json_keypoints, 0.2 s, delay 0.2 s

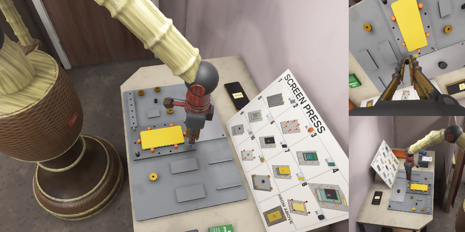R 691 -32 87, 0 0 -100, -11 99 0, 11. Base. Camera 716 -440 779, -12 56 -82, 97 24 2
{"arm": {"points": [691.0, -32.4, 206.8, 692.7, -47.9, 86.8, 689.3, -16.7, 86.8]}, "base": [0.0, 0.0, 0.000]}

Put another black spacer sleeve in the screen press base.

{"arm": {"points": [691.0, -30.7, 204.1, 692.3, -44.6, 84.1, 689.6, -16.5, 84.1]}, "base": [0.1, 0.0, 0.000]}
